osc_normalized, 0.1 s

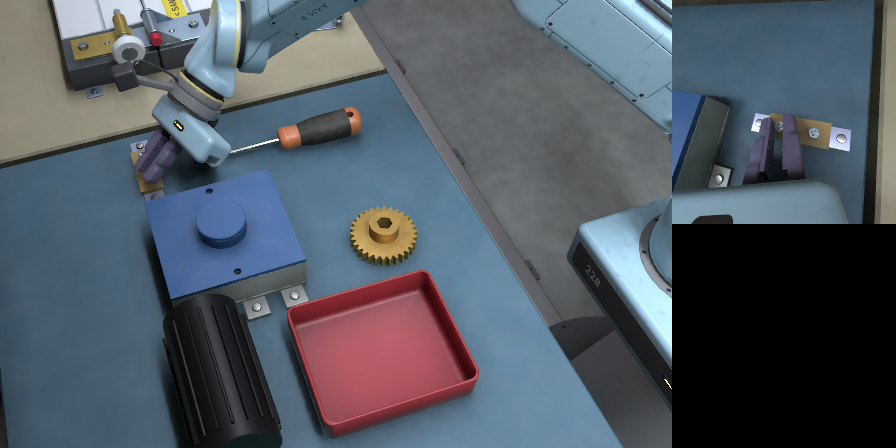R 694 -307 26, 73 26 -63, 34 -94 1, 10. Camera 695 354 698, -22 -58 -78, -94 35 0

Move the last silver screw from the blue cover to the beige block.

[0.000, 0.000, 0.000, 0.000, 0.000, 0.007, 0.43]
